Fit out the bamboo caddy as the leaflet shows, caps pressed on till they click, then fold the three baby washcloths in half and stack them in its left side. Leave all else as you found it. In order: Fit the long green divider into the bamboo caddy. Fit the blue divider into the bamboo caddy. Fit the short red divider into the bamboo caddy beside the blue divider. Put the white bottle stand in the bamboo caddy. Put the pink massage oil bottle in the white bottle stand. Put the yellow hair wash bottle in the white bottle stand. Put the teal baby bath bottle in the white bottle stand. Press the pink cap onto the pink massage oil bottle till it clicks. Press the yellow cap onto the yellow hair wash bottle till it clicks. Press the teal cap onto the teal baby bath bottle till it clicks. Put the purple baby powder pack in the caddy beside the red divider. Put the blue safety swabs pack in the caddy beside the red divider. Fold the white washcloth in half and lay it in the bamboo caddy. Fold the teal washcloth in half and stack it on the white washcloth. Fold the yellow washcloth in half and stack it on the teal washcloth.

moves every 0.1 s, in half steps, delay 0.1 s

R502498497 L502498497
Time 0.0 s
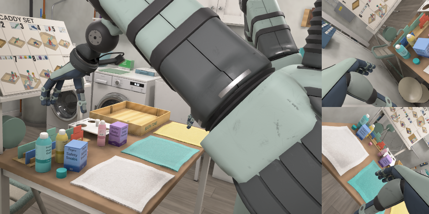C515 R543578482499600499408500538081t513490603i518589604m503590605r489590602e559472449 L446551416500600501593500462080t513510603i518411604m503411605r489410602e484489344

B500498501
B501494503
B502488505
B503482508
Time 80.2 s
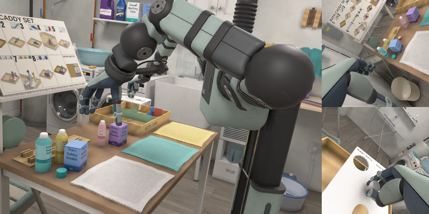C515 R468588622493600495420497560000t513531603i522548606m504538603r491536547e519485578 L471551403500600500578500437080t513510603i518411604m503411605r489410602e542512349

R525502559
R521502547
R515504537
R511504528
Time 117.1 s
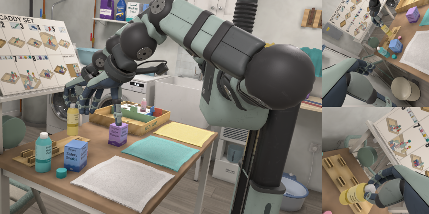C515 R427575500500600500403500526014t513525604i521552605m505552605r492537547e496480520 L471551403500600500578501437080t513510603i518411604m503411605r489410602e542512349

R527496584500506500500
R527496584500508500500
R526494583500508500500
R526494583500508500500
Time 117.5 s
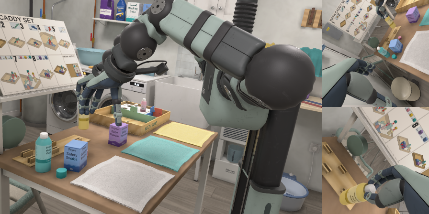C515 R432574518500600500405500531014t513525604i521552605m505552605r492537547e499476532 L471551403500600500578501437080t513510603i518411604m503411605r489410602e542512349

R527496584500506500500
R527496584500506500500
R528496582501508498500
R526494583500508500500e526500557
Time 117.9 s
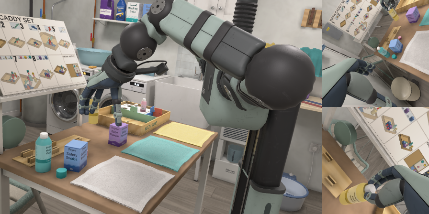C515 R437574535500600500407500536014t513525604i521552605m505552605r492537547e504473544 L471551403500600500578501437080t513510603i518411604m503411605r489410602e542512349

R526494583500508500500e530502560
R527496584500508500500
R528496582500506500500i497488495m500495498
R527494581500506500500
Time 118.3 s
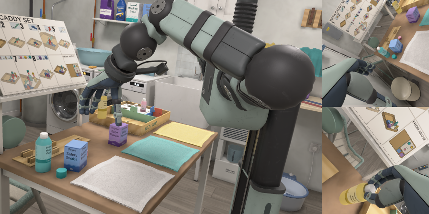C515 R443573553500600500409500542014t513525604i521552605m505552605r492537547e511473557 L471551403500600500578500437080t513510603i518411604m503411605r489410602e542512349

R526494583500508500500
R524494581502508501500
R521496582502508501500
R520496584500508500500
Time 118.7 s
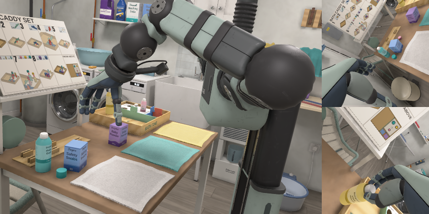C515 R448572571500600500411500546015t513525604i520552605m505552605r492537547e519474567 L471551403500600500578501437080t513510603i518411604m503411605r489410602e542512349

R518496583500508500500
R516496584500508500500
R513496584500510500500
R511496583500510500500
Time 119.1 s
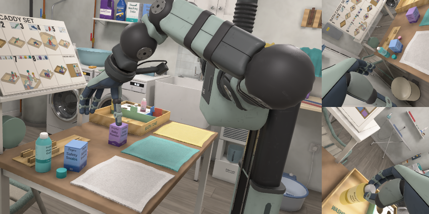C515 R451572589500600500414500552015t513525604i520552605m505552605r492537547e526477575 L471551403500600500578500437080t513510603i518411604m503411605r489410602e542512349

R509498582500510500500e510522527
R507498583502510501500
R506498585502510501500
R508498584500510500500
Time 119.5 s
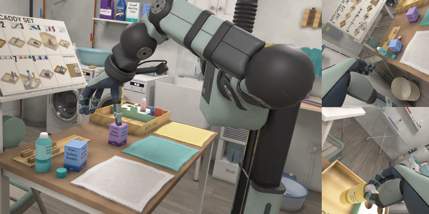C515 R453572608500600500418500558015t513525604i520552605m505552605r492537547e528481580 L471551403500600500578500437080t513510603i518411604m503411605r489410602e542512349

R510496581500510500500t502518494m500496499
R514496578502508501500
R517498573502506501500
R522498569
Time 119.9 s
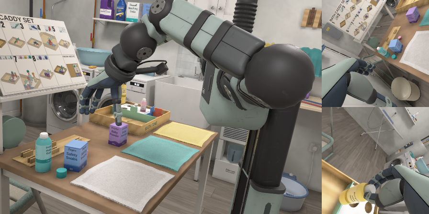C515 R454572626500600500423500564015t513525604i520552605m505552605r492537547e528486584 L471551403500600500578500437080t513510603i518411604m503411605r489410602e542512349

R523498567500502500500
R524498565500502500500
R527498565500504500500
R528500563
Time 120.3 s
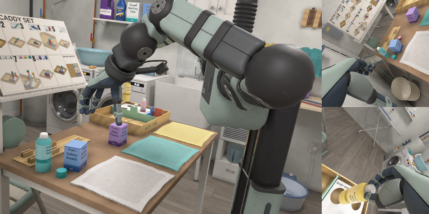C515 R459572641500600500424500565015t513525604i520552605m505552605r492537547e529491588 L471551403500600500578500437080t513510603i518411604m503411605r489410602e542512349

R523506555
R519514546502502501500
R511520528
R506524510
